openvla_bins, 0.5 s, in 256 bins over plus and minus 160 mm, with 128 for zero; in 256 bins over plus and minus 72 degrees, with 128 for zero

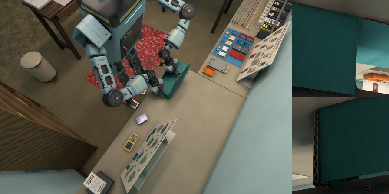R 134 -13 1199, 55 65 52, 59 -75 31, 16. L 253 -172 1266, 58 65 48, 59 -75 29, 3. Base. Camera 1120, -3 -40 -92

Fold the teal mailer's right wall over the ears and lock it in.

127 127 125 125 126 129 32 128 128 128 128 128 128 0 128 128 128
